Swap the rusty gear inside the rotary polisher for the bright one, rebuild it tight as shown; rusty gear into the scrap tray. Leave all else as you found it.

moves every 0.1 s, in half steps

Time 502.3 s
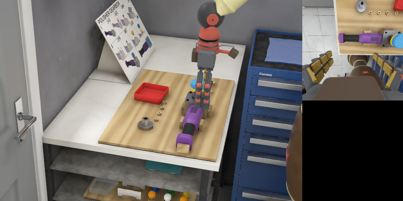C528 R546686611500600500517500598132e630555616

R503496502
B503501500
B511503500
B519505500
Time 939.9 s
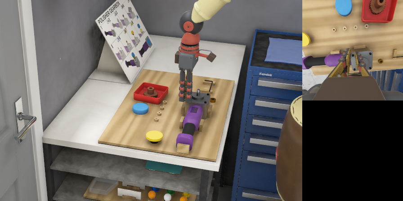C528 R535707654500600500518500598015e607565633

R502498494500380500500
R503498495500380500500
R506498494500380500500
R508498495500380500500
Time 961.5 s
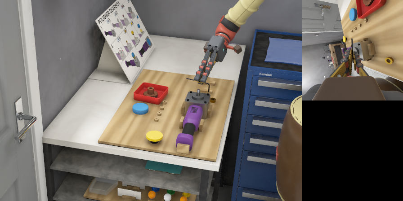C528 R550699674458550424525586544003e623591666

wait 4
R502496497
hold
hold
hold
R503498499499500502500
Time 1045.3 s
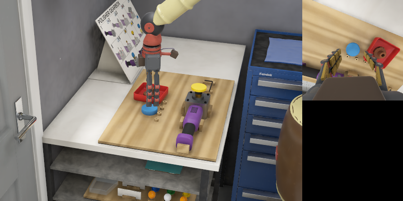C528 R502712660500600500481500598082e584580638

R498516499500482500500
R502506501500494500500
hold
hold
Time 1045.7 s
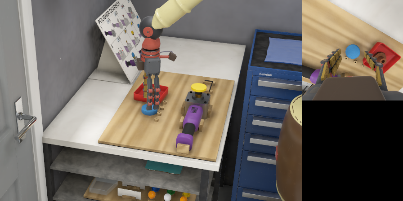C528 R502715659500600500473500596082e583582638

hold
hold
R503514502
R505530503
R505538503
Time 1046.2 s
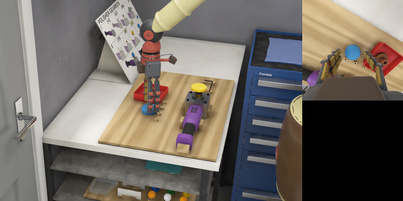C528 R502719660500600500473500596082e582583639

R502528501
R502514501
hold
hold
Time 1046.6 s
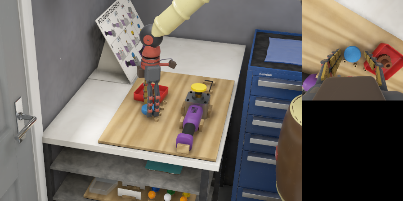C528 R502722660500600500473500596082e580586639

hold
hold
R502498501500500500461
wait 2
R503496499
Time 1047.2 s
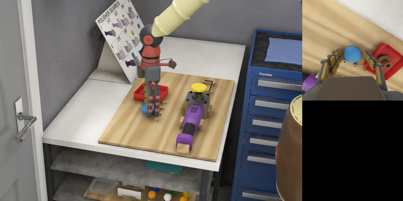C528 R502722660500600500473500596082e580586639

hold
hold
hold
hold
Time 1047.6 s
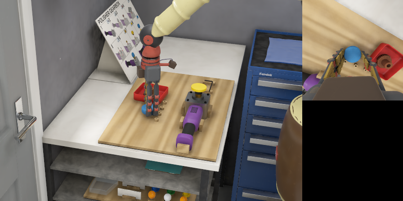C528 R502722660500600500473500596058e580586639

hold
hold
hold
hold
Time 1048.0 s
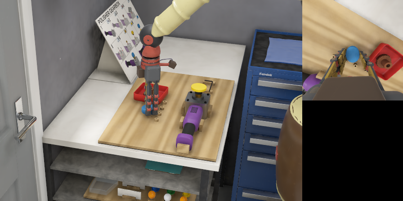C528 R502722660500600500473500596046e580586639

R504492500
R506484502
R513466501
R525442502
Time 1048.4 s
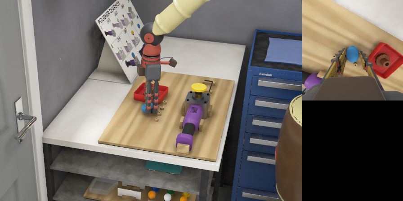C528 R503719660499600500474499596044e582584639

R548418502
R563406502
R580408501
R594412501
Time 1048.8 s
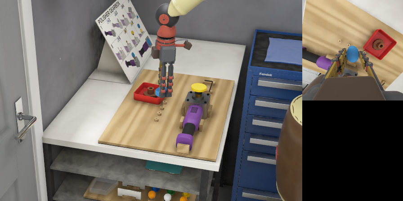C528 R517701660499600500473499596044e595571636

R606420501
R613432501
R607452499
R594474501
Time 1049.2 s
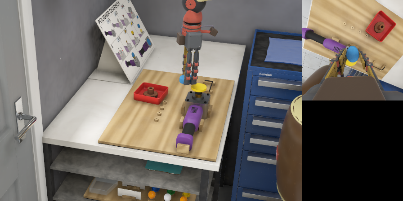C528 R538690660499600500473499596044e616558633

R570494502
R547510501
R526514500
R512512500
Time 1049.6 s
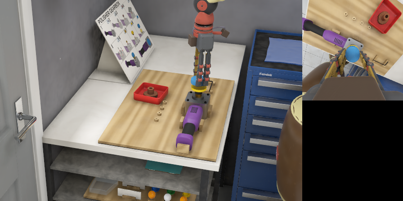C528 R546692660500600500473500596048e622556632

R504504500
hold
hold
hold
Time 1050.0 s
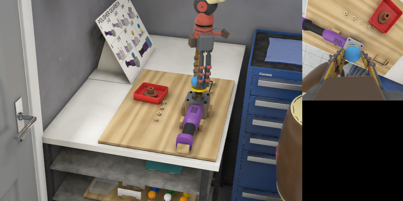C528 R546692660500600500473500596055e622556632

R503498499
hold
hold
hold
R503504499
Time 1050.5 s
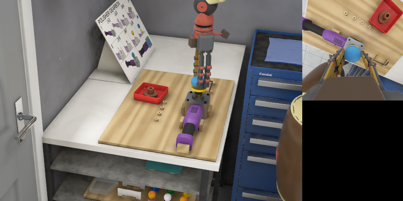C528 R546692660500600500473500596057e621556632

R503510499
R503514499
R500512500
R502512501
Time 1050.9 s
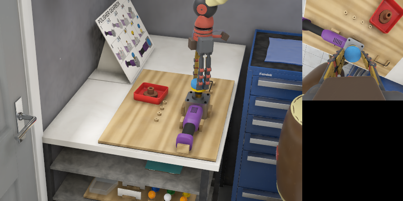C528 R546695660500600500473500596057e620557632

R502516501
R503518499
hold
R503516499
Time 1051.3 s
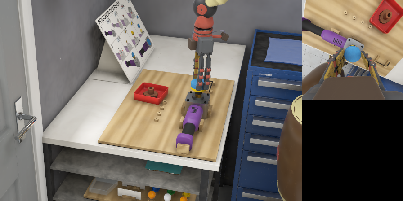C528 R546695660500600500473500596057e619557633

hold
hold
R503510499
R503504499
R503496499
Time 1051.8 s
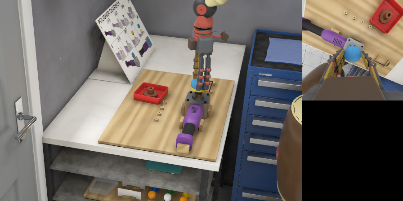C528 R546695660500600500473500596057e619557633

R503492499
R503490499
hold
hold
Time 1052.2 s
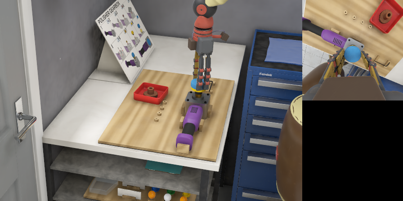C528 R546695660500600500473500596057e620557632

R503490499499500502529
hold
hold
hold
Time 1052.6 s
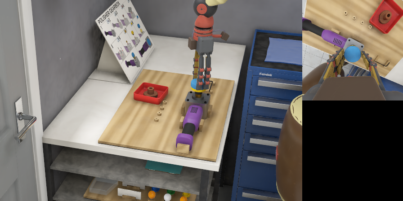C528 R546694660500600500473500596062e621557632

hold
hold
hold
hold
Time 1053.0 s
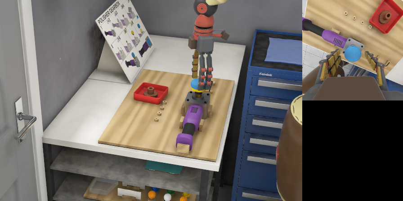C528 R546694660500600500473500596087e621557632

R502482501
R503456499
R502430501
R503418499
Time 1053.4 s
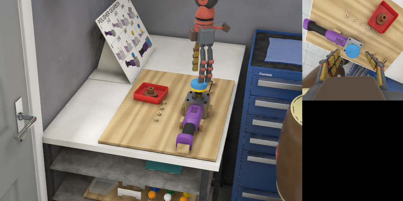C528 R546685660499600500473500596087e625554631

R502418501
R500424500
R500444500
R502472501
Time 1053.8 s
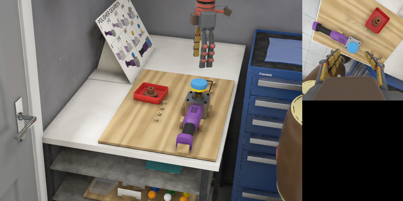C528 R546671660499600500473500596087e631551628

hold
R502498501
hold
hold
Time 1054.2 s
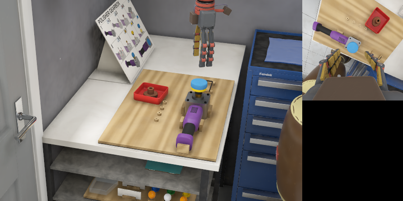C528 R546671660500600500473500596087e631551628

hold
hold
hold
hold
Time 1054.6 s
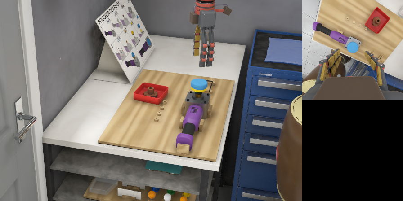C528 R546671660500600500473500596087e632551628

hold
hold
hold
hold
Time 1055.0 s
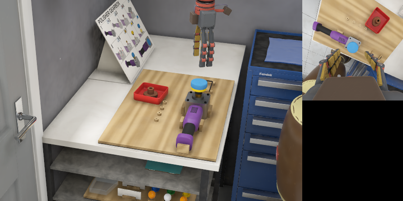C528 R546671660500600500473500596087e632551628

done
